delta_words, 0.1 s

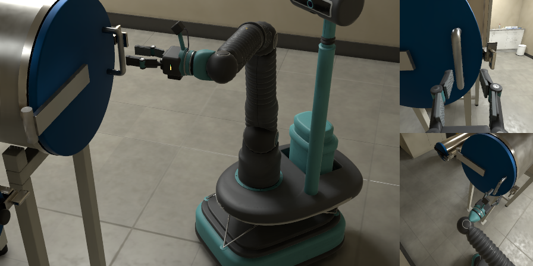R -176 736 1435, -95 0 31, 31 0 95, 48. Camera 1766, -1 56 83, 100 1 0

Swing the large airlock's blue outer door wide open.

R left 27 down 4 near 6 tipaway 0
